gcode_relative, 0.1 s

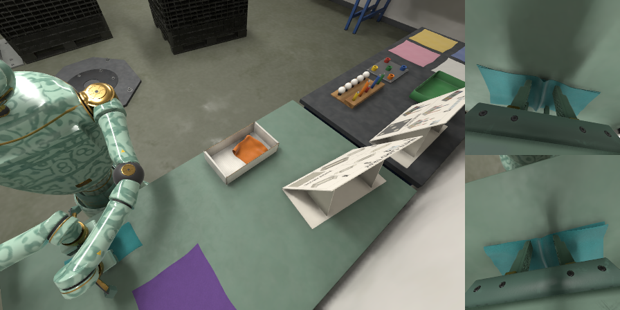R 452 -26 15, 0 0 -100, 0 100 0, 42. L 534 -24 17, -33 0 -94, 1 -100 0, 43. Base. Camera 873 252 818, -45 35 -82, 61 79 0

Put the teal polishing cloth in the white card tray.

T1 G91 G1 X0.0 Y0.0 Z0.0 A0.0 B0.0 C0.0 S38.0
T2 G91 G1 X0.0 Y0.0 Z0.0 A0.0 B0.0 C0.0 S34.8
